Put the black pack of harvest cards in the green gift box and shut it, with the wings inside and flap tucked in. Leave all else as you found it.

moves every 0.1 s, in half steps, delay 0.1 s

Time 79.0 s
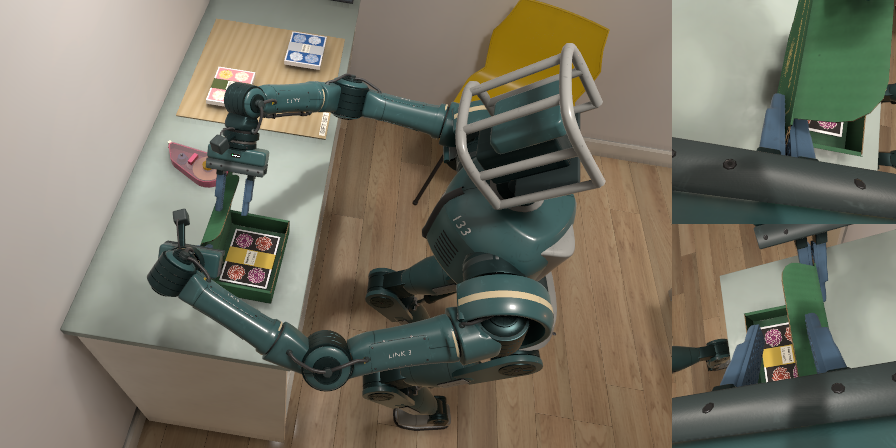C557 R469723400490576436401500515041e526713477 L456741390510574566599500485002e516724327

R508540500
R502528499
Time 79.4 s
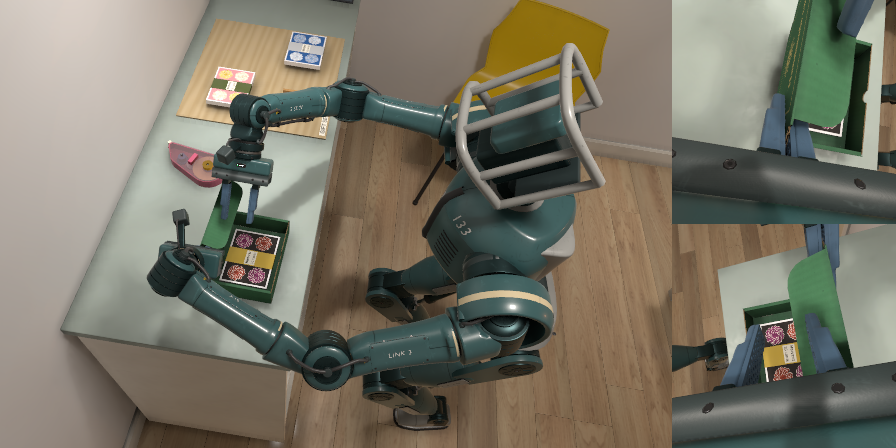C557 R470729400490576436401500515041e527717479 L455741390510574566599500485002e516724327

R487460506
R479446516 L500500500500500500538
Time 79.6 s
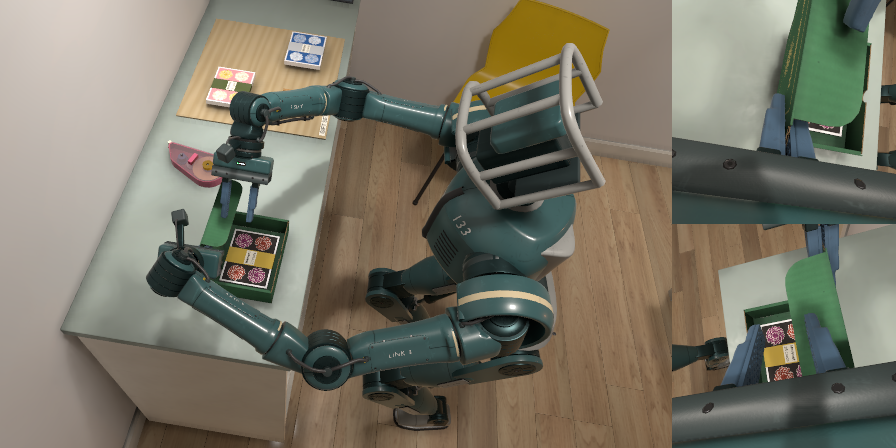C557 R470726400490577437401500515040e527716479 L455741390510574566599499486002e516724327

R485452537
R494468562
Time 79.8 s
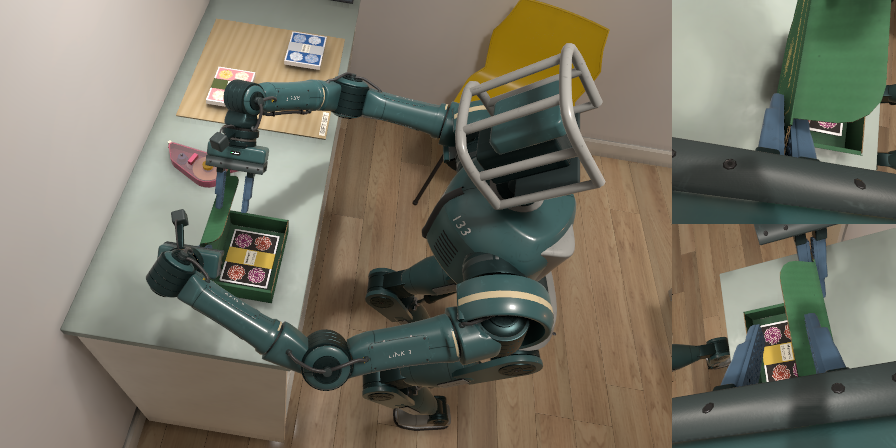C557 R468720402491577437401500515040e526712477 L455741390510574566599499486007e516724327

R499486583502500499500
R504502592504500499500 L499500496
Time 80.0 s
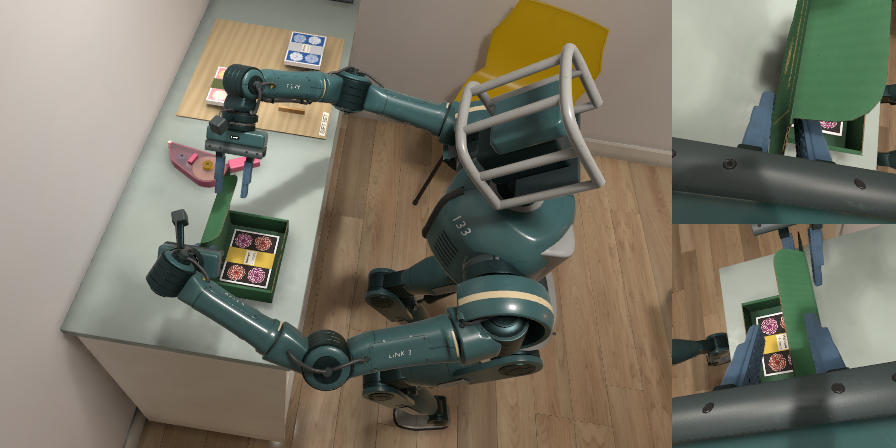C557 R467717410490577437401500515040e527710480 L455741390510574566599499486025e516724327

R497518596508500498500 L498498476492500500500
R486532595512500497500 L494496454482500503500
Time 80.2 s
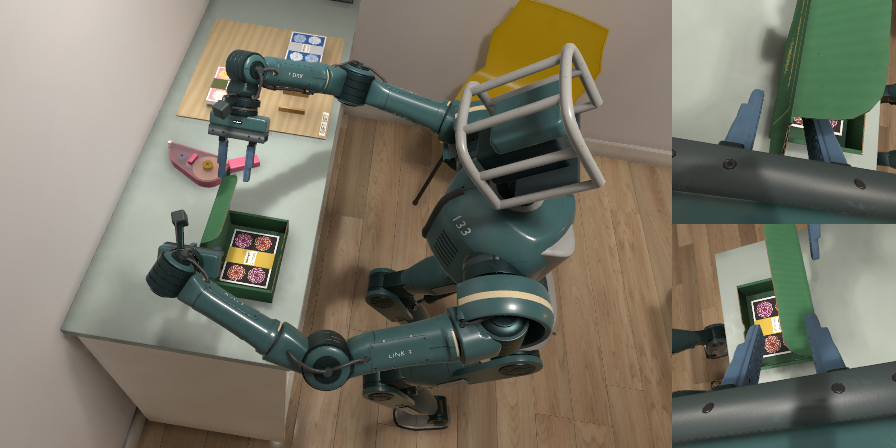C557 R468718420491578438401500515040e529710486 L455741389510575566599499485040e516724327

R478540589514500496500 L491496444476500504500
R477544578514500498500 L492498448478500504500
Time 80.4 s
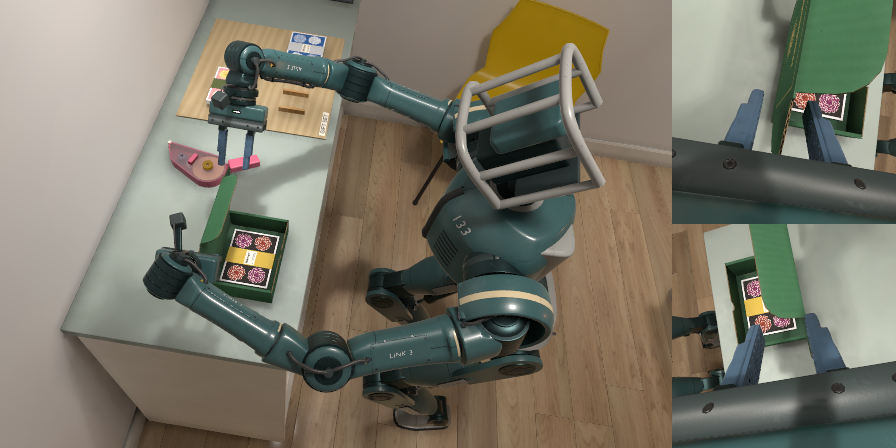C557 R466722430492581442401500515040e531711489 L454741383509580560599499485040e516722326

R480548551510500499500 L496498468486500502500
R486552518508500498500
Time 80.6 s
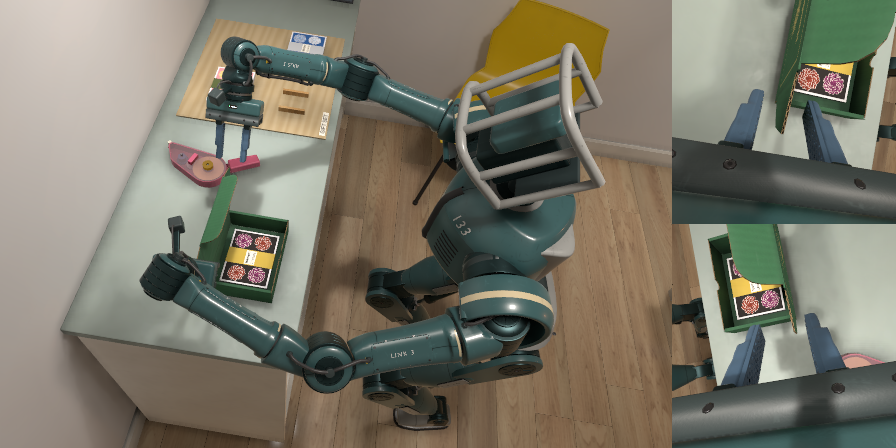C557 R463727438492584446401500515040e532711491 L454740378508584554599500486040e516719324

R490554486 L500500500
R492552469
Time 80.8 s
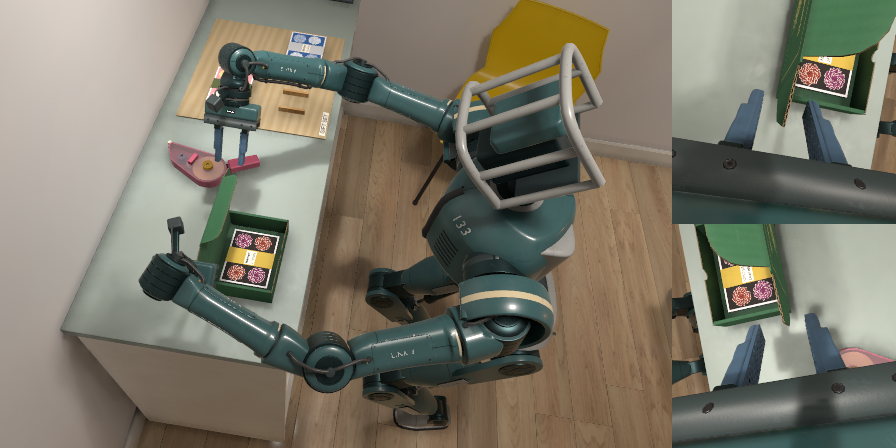C557 R462733439493585448401501515040e532713491 L454740378508585553599499486040e516718324

R494542469
R496526478
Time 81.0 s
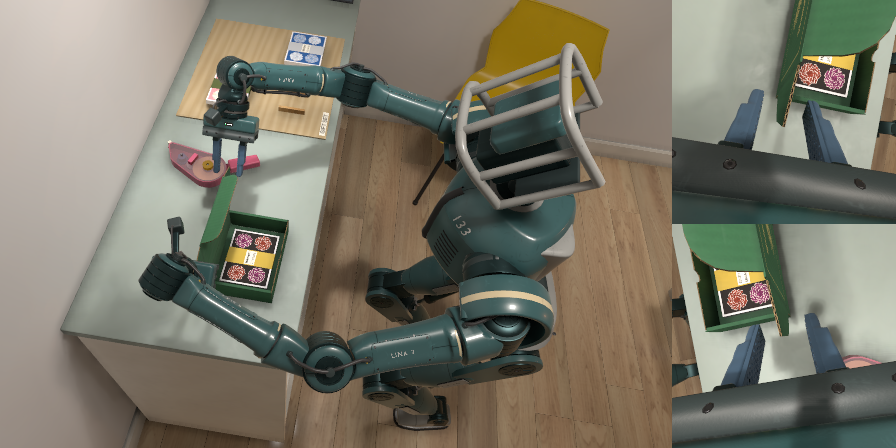C557 R461737436493585448401501515040e531715490 L454740378508585553599499486040e516718324

R499514490
hold
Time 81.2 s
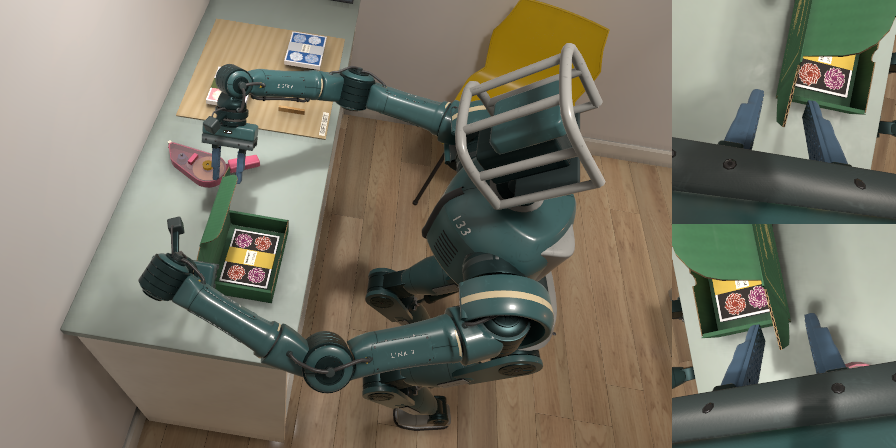C557 R461741433493585448401501515040e531717489 L454740378508585553599499485040e516718324

hold
hold
R502498499501500502486 L498500501500500500486
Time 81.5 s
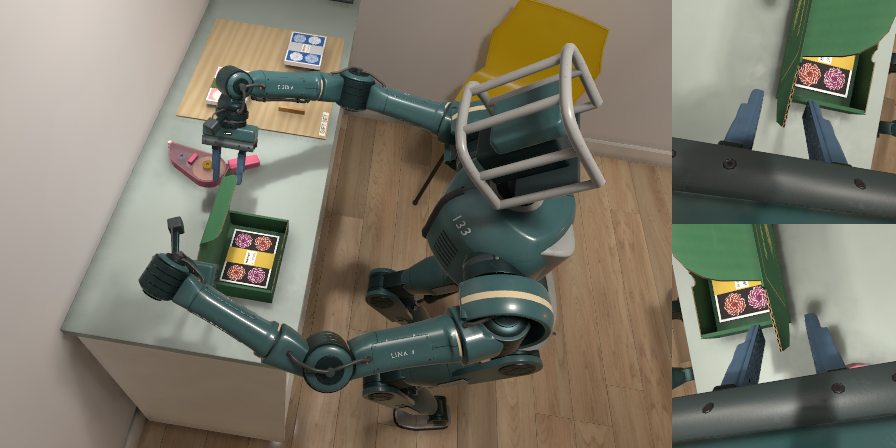C557 R461741433493585448401501515040e531717489 L454740378508585553599499485040e516718324

R502498499499500502460 L498502501501500502460
hold
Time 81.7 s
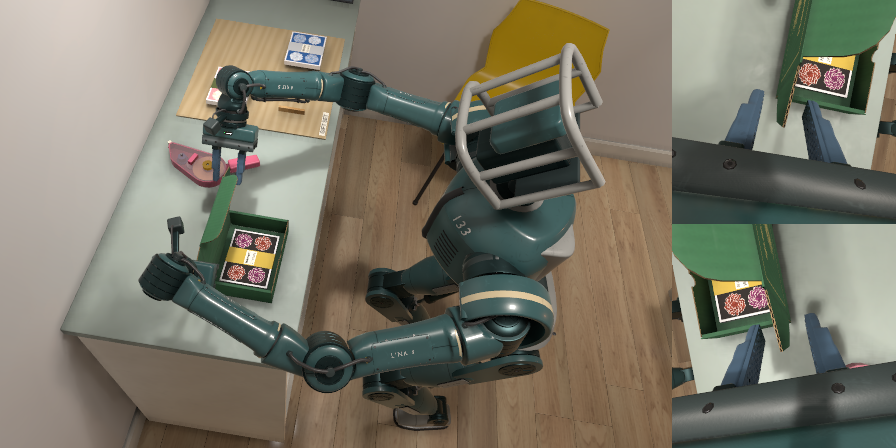C557 R461741433492585448401500515038e531717489 L453740378508585553599499485035e516718325

hold
hold
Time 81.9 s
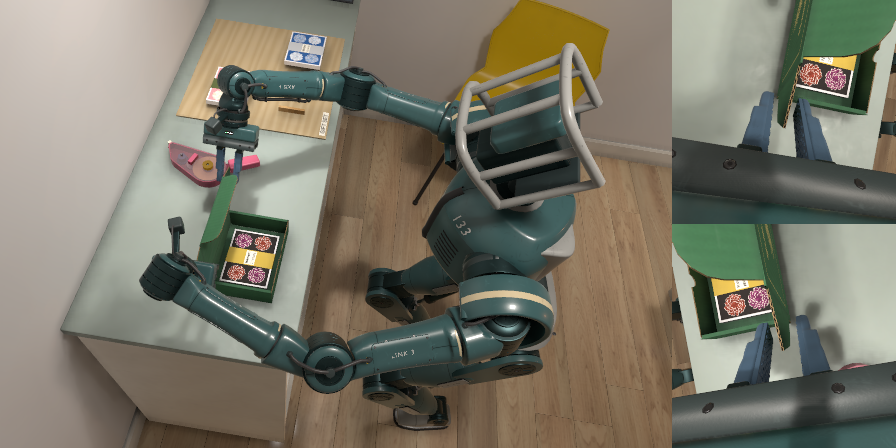C557 R461741433492585447401500515020e531718489 L453741378508585553599500485017e516718324

R502500499
hold
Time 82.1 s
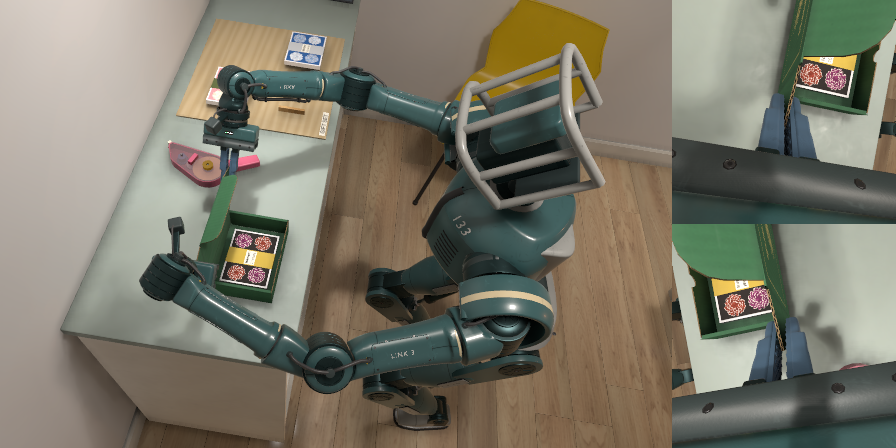C557 R461741433492585447401500515002e531718489 L453741378508584553599500485002e516718324

hold
hold
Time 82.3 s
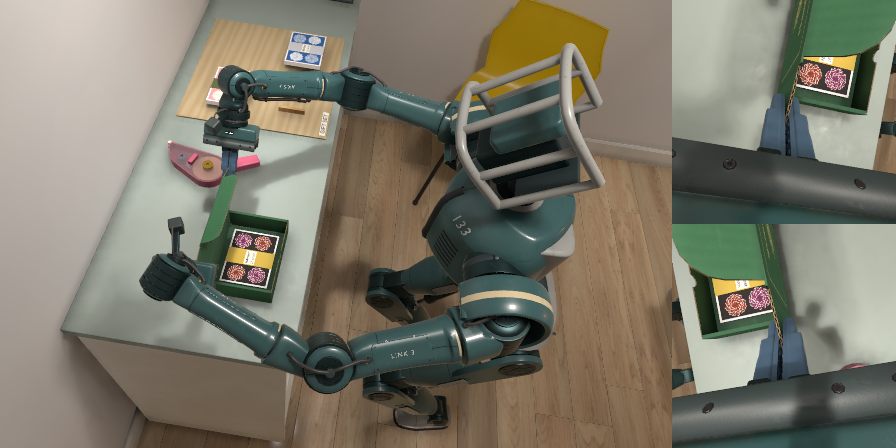C557 R461741433492585447401500515001e531718490 L453741378508584553599500485001e516718324

R502500499500508500507 L502500499500492500507
R503500497501516502500 L504500501500482500500
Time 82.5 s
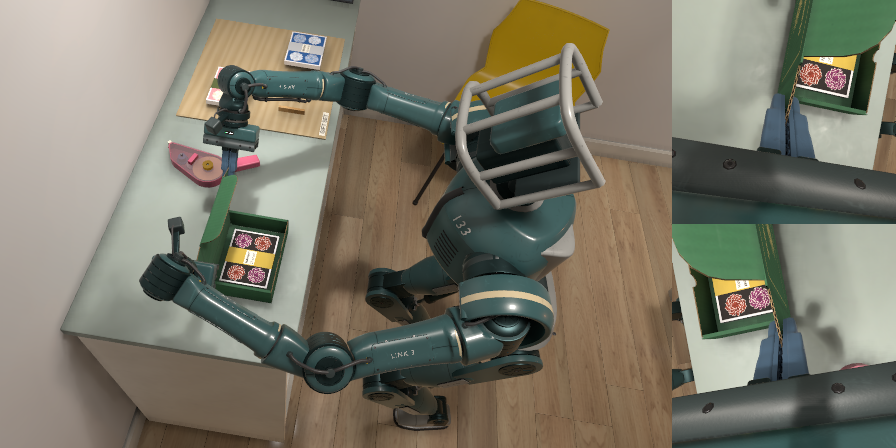C557 R461741433492585447401500516001e531718490 L453741378507584553599500486001e516718324

R507500496501526502500 L509500502502472501500
R509500495501534502500 L511500503502466501500
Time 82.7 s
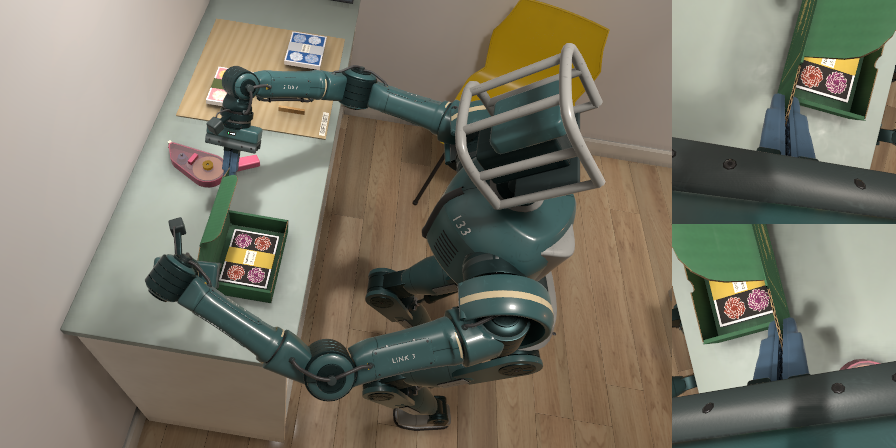C557 R462741433487585448403499523002e532718491 L454741378502584553600501495002e517720322

R509500494499538502500 L511502503502462501500
R509500494499540502500 L511502503502462501500
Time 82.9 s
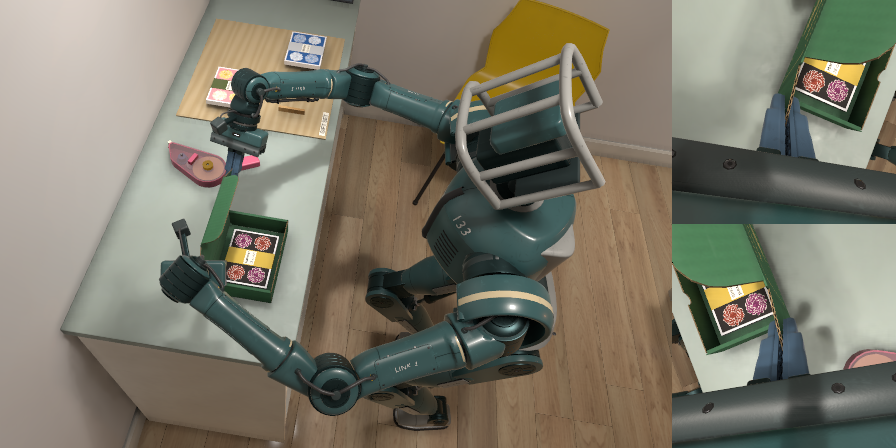C557 R463741433479585451407498536002e534719495 L455740378494584554600502509002e519723317

R509500494498540501500 L511502503502462501500e516528475
R509500495498538501500 L511502503502462499500
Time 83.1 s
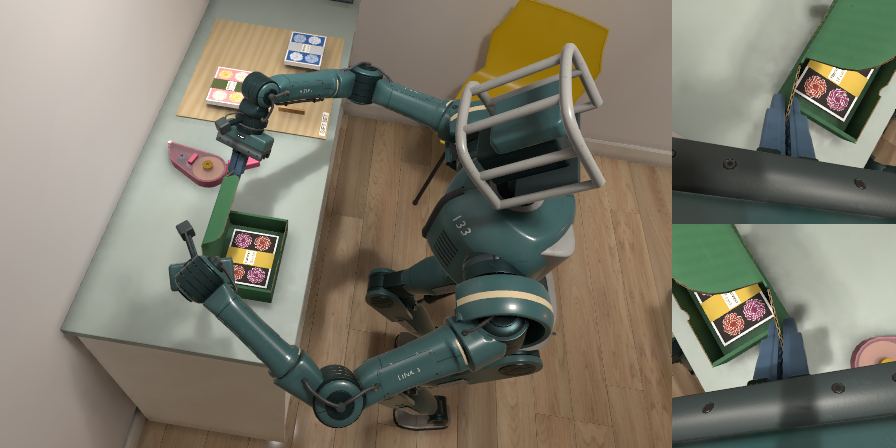C557 R464741432471584455414497550002e537720498 L456740378485584553597502523002e521726312

R509502494499538502500 L512502505501462502500
R510502491499538504500 L512504505501462504500
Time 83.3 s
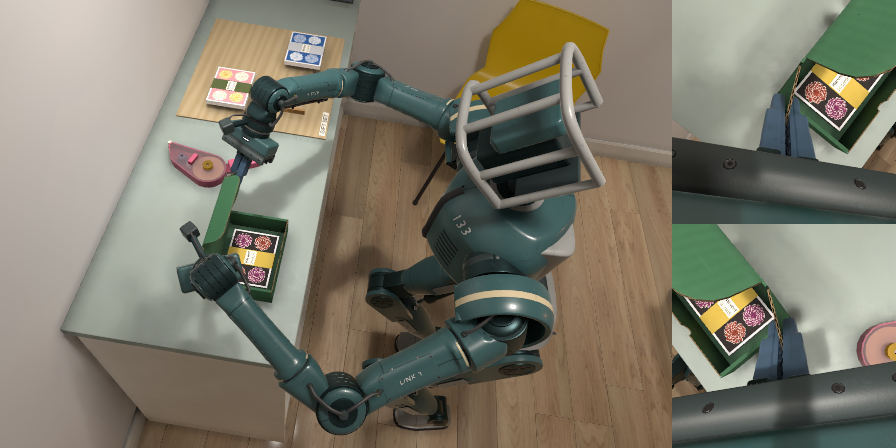C557 R465741432464584459422497562002e538720500 L457740378477583550593503537002e522729310

R510502491499538504500 L512504505503462503500
R510502491499538502500 L510504508502462501500
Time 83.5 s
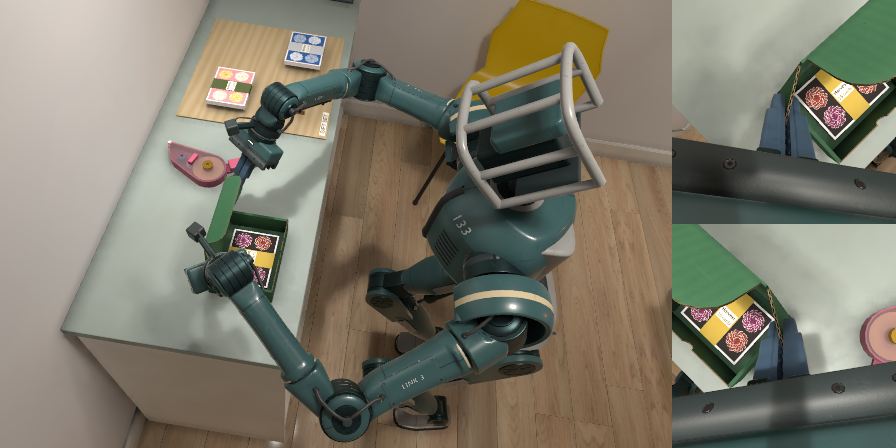C557 R466741431456583464432495573002e539720501 L459741379468582547586504551002e524730308

R510504491499538502500 L510504508501464502500
R510504491501538502500 L512506505501464502500
